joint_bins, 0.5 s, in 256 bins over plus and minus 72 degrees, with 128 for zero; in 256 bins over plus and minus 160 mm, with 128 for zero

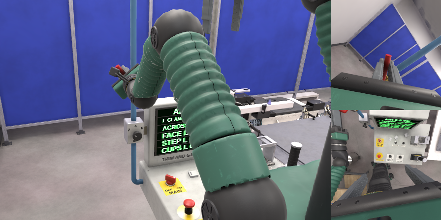R joints -2 22 -1 45 0 113 1, 486 -190 620, 0 0 -100, 0 -100 0, 110. L joints -16 46 3 91 1 -46 36, 778 -28 441, 96 -29 -1, -22 -75 62, 14. Torso joints 817. Camera -123 488 735, 72 -57 -39, -61 -79 4

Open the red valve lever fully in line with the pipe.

128 128 128 129 128 128 128 255 114 125 116 128 136 132 96 3 128
